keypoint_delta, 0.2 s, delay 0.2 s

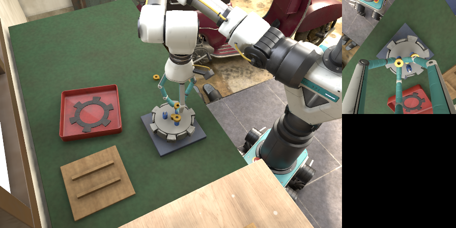R 32 684 533, 0 100 0, -77 0 -64, 18, tips 0 -16 199, 14 8 199, -13 8 199. Camera 787, 1 81 59, 100 -2 0

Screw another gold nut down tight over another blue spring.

R500500500494499468510499534t500514496i482490493m516490493
